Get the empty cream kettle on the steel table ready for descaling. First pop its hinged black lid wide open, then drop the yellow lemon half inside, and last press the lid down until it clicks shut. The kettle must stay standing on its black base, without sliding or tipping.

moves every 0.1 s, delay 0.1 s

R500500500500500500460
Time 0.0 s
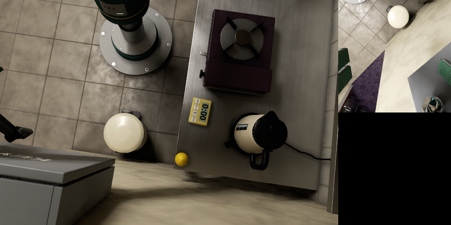C584 R402662271499600494558496419164e430581435

R512502500497504500460
R531506501493510500460
R547509502490514499500
R552510501488515497500
R554510502487515494460
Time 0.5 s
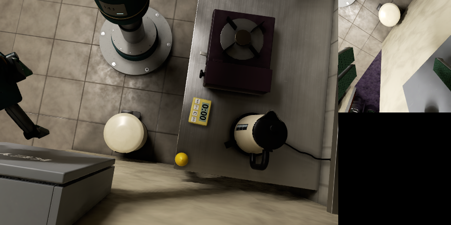C584 R416665271497599484544487411140e432581443

R554511502487515492460
R554511501488515491460
R554511501489514490460
R554510501490514488460
R554511502491513486460
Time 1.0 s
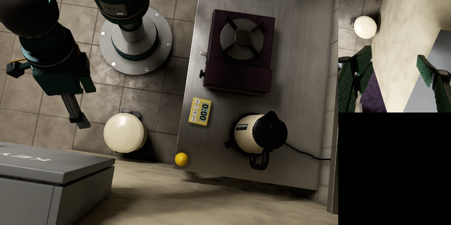C584 R446671273501593463513464408084e429582459

R554511501492513485460
R554511501493513485460
R555511501494512484460
R555511501495512483468
R554511501496512482500
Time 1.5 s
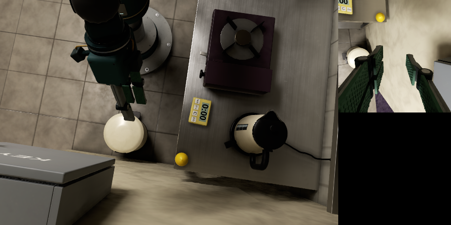C584 R476677274511586450478453415044e424583465

R554512501497511482500
R554511501499511481500
R555511500500511481500
R554512500501510481500
R554512501502510480500
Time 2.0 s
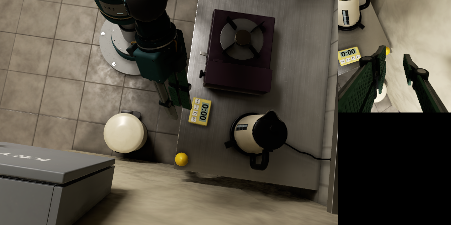C584 R506684274524578442445462426036e422583460

R554512500503511480500
R555512500504510481500
R555512501505510481500
R554512501506510481500
R554512500508510481500
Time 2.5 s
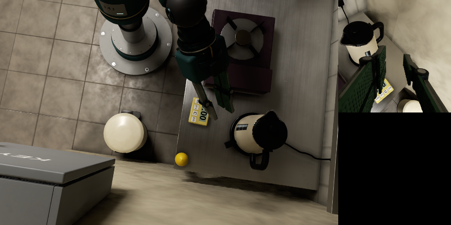C584 R535691275536572440421490440036e426581448

R554512499509510482500
R552513499509510483500
R549512500509510484500
R543510500509508486500
R537509500508506488500
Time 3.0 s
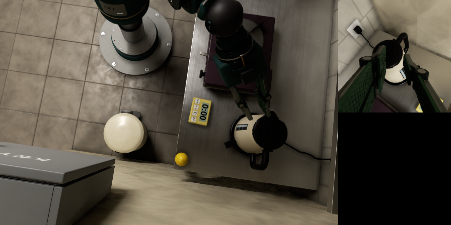C584 R563697275545568442412523459036e436581433

R524506500506504492500
R510502500
R502500500
hold
hold
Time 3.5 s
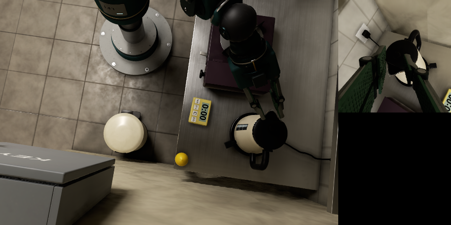C584 R572699276548568445412534466036e441582428

hold
R508513491
R515526482
R519532478500500500500
R516528482
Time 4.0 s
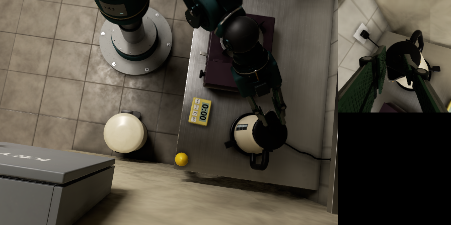C584 R577707270548568445412534466036e446583422

R514526484500500500500
R511523488
R506517493500500500500
R504513495
R501507498
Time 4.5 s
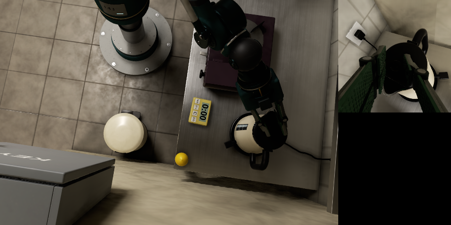C584 R583720264549567444413535465036e457587409

hold
R500499500
hold
R500500500500500500483
hold
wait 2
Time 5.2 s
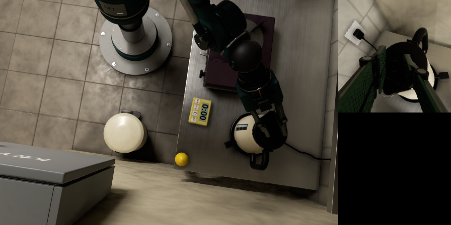C584 R583721263549567444413534466036e459587407

hold
hold
hold
R500497499503501499500
R500493497507502498500
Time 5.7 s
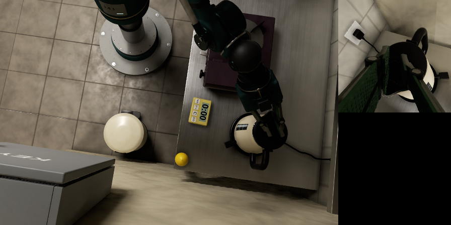C584 R583721263549567444413534466022e459587407

R499490493511502496500
R498488491513503494500
R497487489514504494500
R498488488514505494500
R498489487514505495500
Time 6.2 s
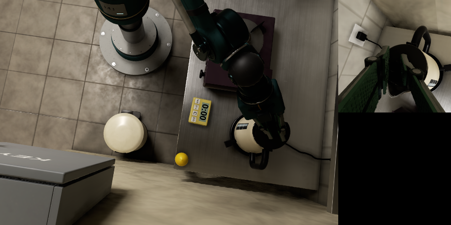C584 R582715260551575457414547479022e457587405

R498490486514505495500
R497491485514505496500
R497492484514505496500
R498494484515506496500
R497495484515506497500
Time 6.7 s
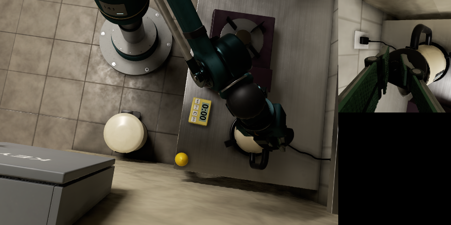C584 R581710252554580474417556503022e459590396

R497497483515505498500
R497498483515505498500
R498499484514505498500
R498500487512504499500
R498500489509503500500
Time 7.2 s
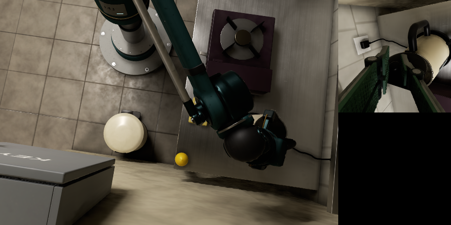C584 R579709243555583493421554528022e463596382

R498500492507503500500
hold
hold
hold
R500499500500500499511
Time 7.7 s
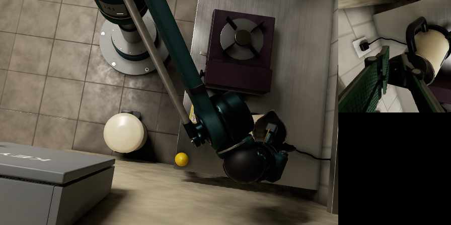C584 R579709239554584500422550537022e465600376

hold
hold
hold
hold
hold
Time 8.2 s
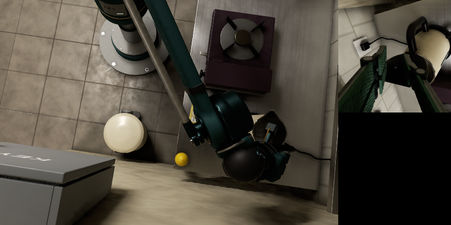C584 R579709239555584500422551537033e465600376

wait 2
R488491497499499501540
R476485494496498502540
R465496497491497503540
R462514500487495504540
R461523502485494505530
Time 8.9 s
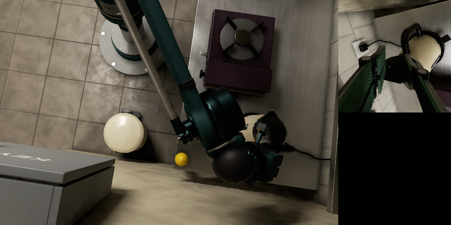C584 R571705238553585497420551533037e461597380

R462525503485494507500
R462526503485494508500
R462526503485494507500
R463526503485494507500
R463527504485494508500
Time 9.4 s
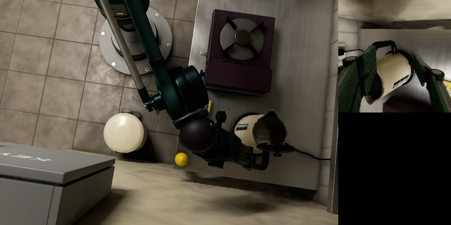C584 R548719239547585477413550506075e453591390

R463530503485494508500
R463532503486494508500
R463533503486494508500
R463534503486494507500
R464535503487495507500
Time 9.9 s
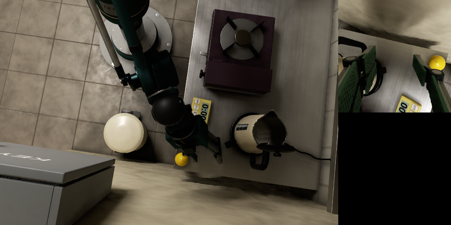C584 R528736240543580458410538481075e448589394

R466536503488495507500
R470534503489495507500
R472532502490496506500
R477528502492497505500
R482523502495498504500
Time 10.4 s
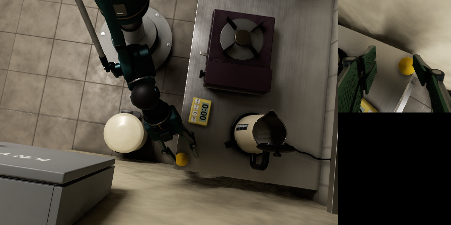C584 R510755241541571442410523464075e447592387

R490513501498499503500
hold
hold
hold
R507512490
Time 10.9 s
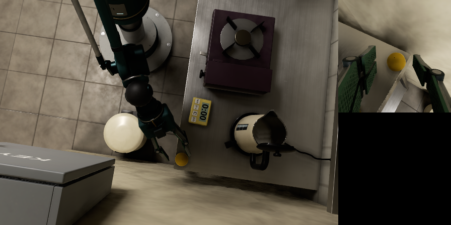C584 R505761241540568439410518461075e448594382

R512524480500501501500
R513529478
R508524487501500501500
R505521491
R504515494
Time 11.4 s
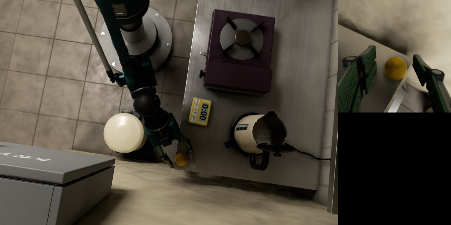C584 R510772234539569439409517461075e453601368

R502508498
hold
hold
hold
R500500500500500500466
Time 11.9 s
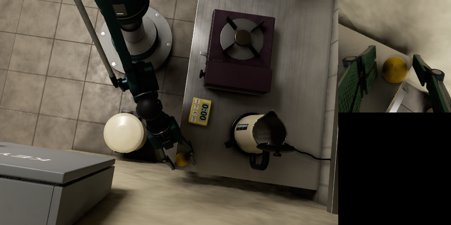C584 R511777232539569440409517461075e455604364

hold
hold
hold
hold
hold
hold
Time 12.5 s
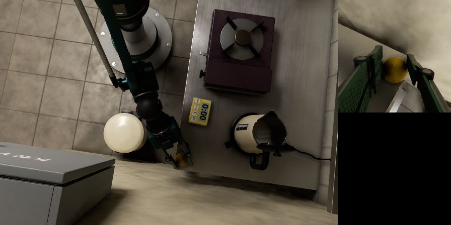C584 R511777232539569440409517461049e455604364

hold
R500497500
R501481500
R503464501
R509454504
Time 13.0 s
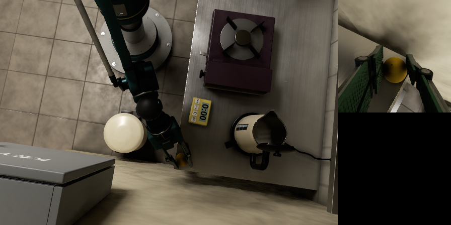C584 R511773232539570440409517461046e454602367

R516451505499499499500
R521450508498498499500
R523451508498498499500
R525452509
R525452509498498498500
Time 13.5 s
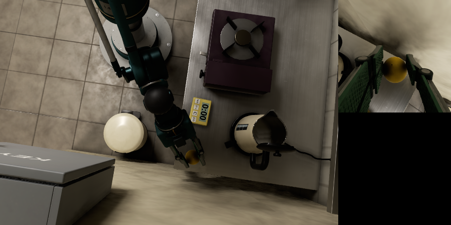C584 R521744236539572442410516460047e450591389

R527454511498498498500
R529457513499498499500
R534461518499497499500
R536466522
R539473527499498498500
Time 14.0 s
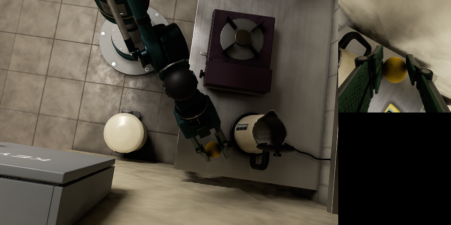C584 R537720245540572444411516457047e446585407

R542481531499497498500
R543490533
R543496534500498499500
R544499534501497499500
R545502529
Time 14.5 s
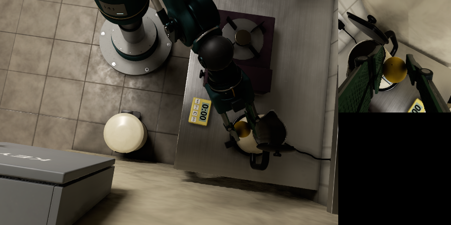C584 R559713263541572444412516455047e446583418

R545508512
R542514493501498500500
R533519482
R522522481
R512523486
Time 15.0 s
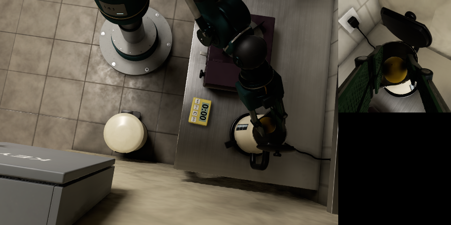C584 R580720264542572446413516453047e457586410

R506521492
R501511497
hold
R500500500
hold
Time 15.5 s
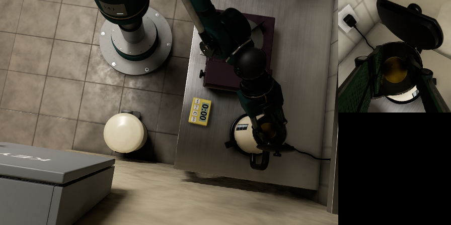C584 R583726261543572446413517453047e462589403

hold
hold
R500500500500500500512
hold
hold
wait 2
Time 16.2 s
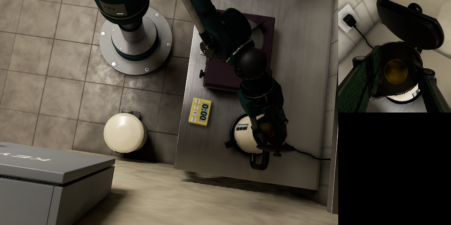C584 R583727261543572446413517453058e463589403

hold
hold
hold
R496484506505503498477
R491467512511506496500
R487458515514507495500
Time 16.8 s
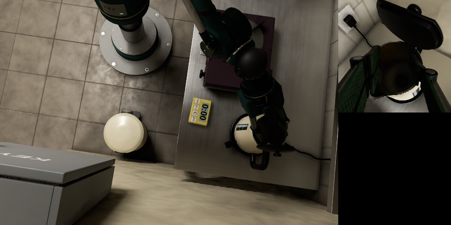C584 R582724261543573447413519455059e461588405

R488459512514508495500
R488462507515508494500
R489468500515508494500
R491476490515508494500
R492482485515508494500
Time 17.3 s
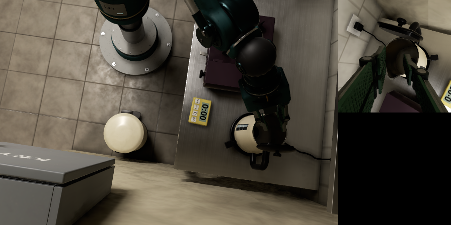C584 R575703266542583463410536477036e451585413

R494489477515509494500
R495493472515509494500
R494497468515508494500
R495500466515508494500
R497502466515509494500
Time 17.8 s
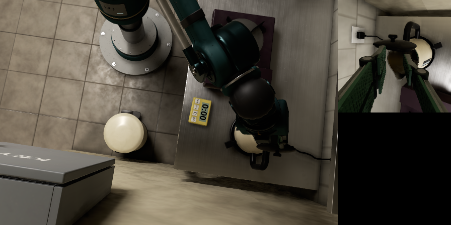C584 R572696254546587481412548505036e455588400

R498504468515509494500
R501508474514508494500
R506513481512507495500
R511518491509505496500
R514522499507504498500
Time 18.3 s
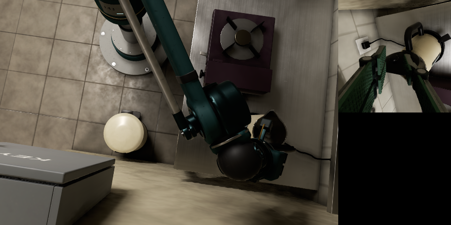C584 R572699239552585496419551530036e462597380

R513519503
R509513503
R504506503500500499500
R501502501
R500500500500500500500
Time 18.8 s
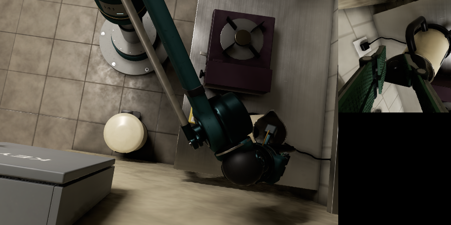C584 R578709239555584501423550538036e465600375

hold
R500500500500500500483
hold
hold
hold
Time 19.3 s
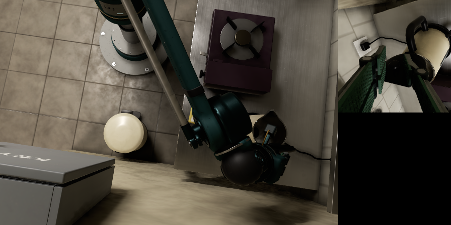C584 R578709239555583501423551538036e465600375

hold
hold
R500500500499500500500
R501500504496499501500
R501499509492497501500
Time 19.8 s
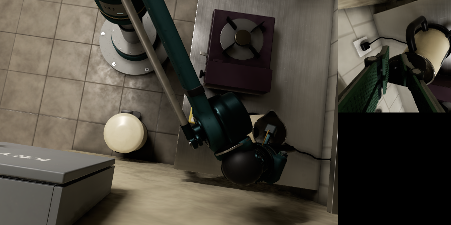C584 R578709239555584501423551538022e465600375

R502500514488496501500
R503500517485495501500
R503502518484495502500
R503503517484495502500
R503505516485494502500
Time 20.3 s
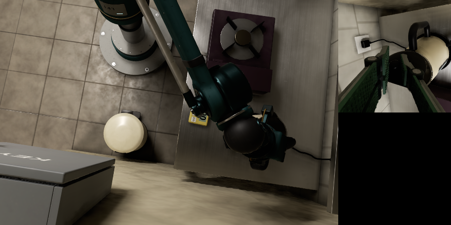C584 R579708246555583485420556519022e461593388

R503506516485494503500
R503508516485495504500
R503509515485495504500
R503510514485495504500
R503511513485495505500
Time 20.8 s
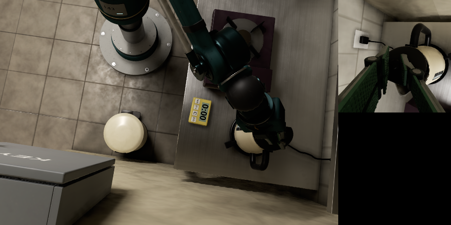C584 R581711255553578467416554494022e458589401

R503512512486495506500
R502512511486495506500
R502512509487496505500
R502512508488496505500
R502510505491497505500
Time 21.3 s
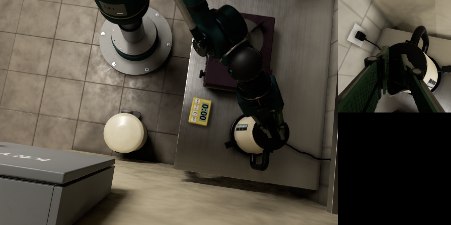C584 R582718262550571450413541472022e457587407

R501507503494499503500
R500504501498499502500
R500503500
hold
R501503499
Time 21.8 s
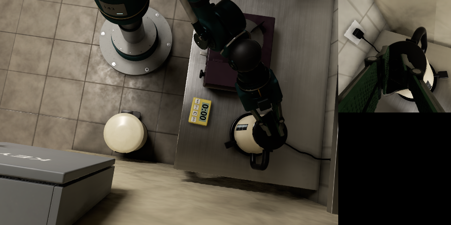C584 R582721264548568445413534466022e458587408

hold
hold
R500503499500500500518
hold
hold
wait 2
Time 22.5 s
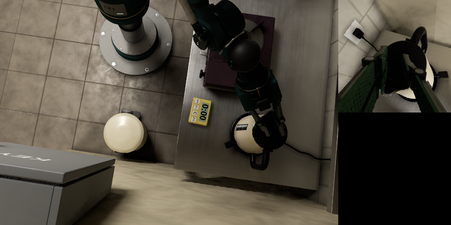C584 R582721264549567444413534465038e458587407

hold
R498493502
R494481508
R489471514
R486468518
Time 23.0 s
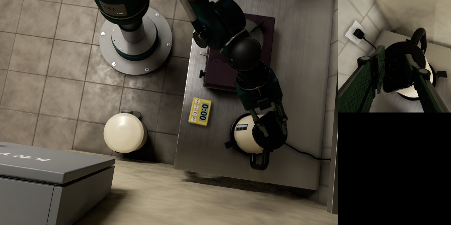C584 R581717265548568445413534465040e456586410

R484468519
R483468520
R484472519
R486475517
R491482512
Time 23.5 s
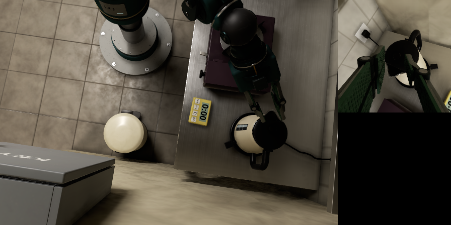C584 R572700275548568445412534466040e442582427

R496492505
hold
hold
hold
hold
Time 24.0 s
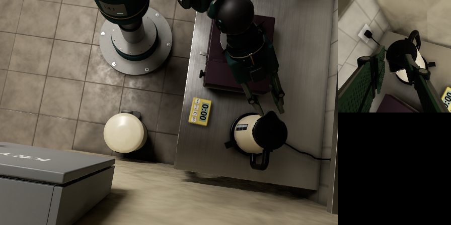C584 R570695278548568445413534465040e438581432

hold
hold
hold
hold
hold
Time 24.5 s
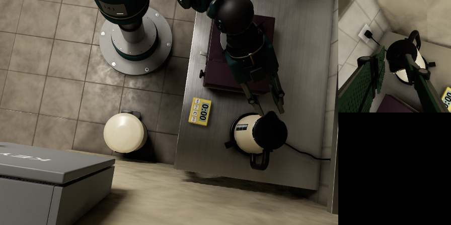C584 R570695278548568444413534465040e438581432

hold
hold
hold
hold
hold
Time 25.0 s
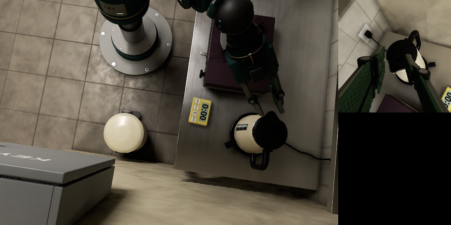C584 R570695278548568444413534465040e438581432

done
